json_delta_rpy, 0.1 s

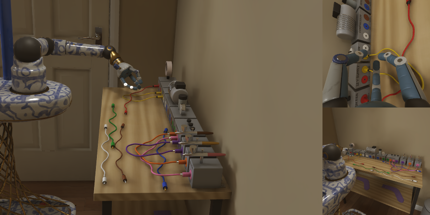R 544 250 79, 58 -62 -53, -35 39 -85, 23, tips 0 -32 147, 12 7 146, -12 7 147. Base. Camera 421 -1585 660, 13 93 -35, 99 -11 6

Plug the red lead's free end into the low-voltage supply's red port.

{"arm": {"position": {"x": -5.0, "y": -11.6, "z": -0.3}, "rotation": {"roll": 0.6, "pitch": 0.3, "yaw": -3.5}}}
